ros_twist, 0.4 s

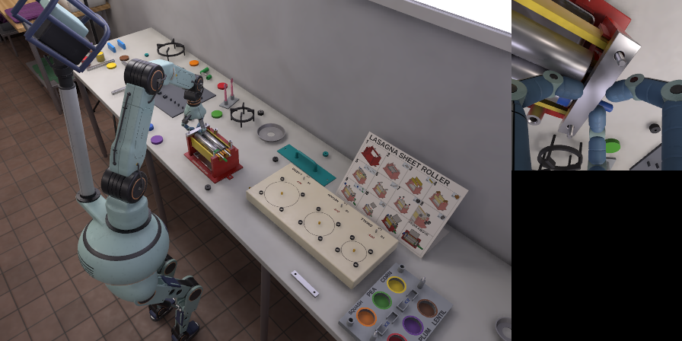R 433 181 123, 0 2 -100, 11 99 2, 23, tips 0 -22 132, 15 9 132, -15 10 132. Base. Camera -414 -1021 1250, 52 51 -69, 70 -71 0

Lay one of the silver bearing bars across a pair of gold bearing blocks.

twist: {linear: {x: 0.000, y: 0.000, z: 0.000}, angular: {x: 0.00, y: 0.00, z: 0.00}}
gripper: {position: 0.028}
thumb: {thumb_x: 0.000, thumb_y: -0.023, thumb_z: 0.007}
index: {index_x: 0.008, index_y: 0.017, index_z: 0.004}
middle: {middle_x: -0.007, middle_y: 0.014, middle_z: 0.003}
cmd_vel: {linear: {x: 0.000, y: 0.000}, angular: {z: 0.000}}
